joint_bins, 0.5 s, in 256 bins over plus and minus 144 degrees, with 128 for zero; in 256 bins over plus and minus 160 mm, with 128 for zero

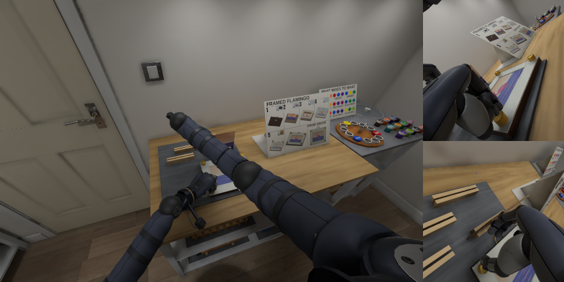R joints 58 -2 -40 53 -5 -102 86, 685 -134 118, 0 -1 -100, 47 -88 1, 39, tips 15 19 124, 23 71 125, 6 75 125, -10 40 66, -22 39 59. L joints 16 7 -45 95 40 -31 -24, 482 -145 60, 31 -50 -81, -42 69 -59, 0, tips 21 -43 80, 19 -38 120, 6 -43 75, -10 -40 66, -22 -39 60. Torso joints 726. Base. Camera 130 -24 645, 72 -21 -66, -28 -96 0

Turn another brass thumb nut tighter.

135 126 124 117 134 132 129 110 128 128 128 129 130 129 128 128 128 128 128 128 128 128 128 124 134 130 146 122 118 138 0 128 128 128 126 116 134 128 128 128 128 128 128 128 128 128 128 128 128 128
